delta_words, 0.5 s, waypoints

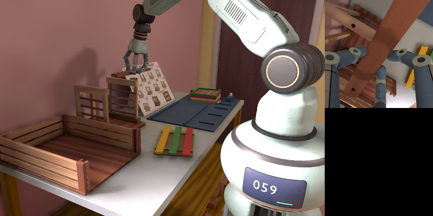R -127 176 1147, -20 97 15, 83 25 -50, 35, tips 0 -32 147, 17 15 144, -17 15 143. Base. Camera 1253, 0 30 96, 100 -2 0

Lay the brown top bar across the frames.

R left 92 down 8 near 32 tipnear 2 ccw 2 tipright 3 close 15t500516495i493491496m506491496 B500500500
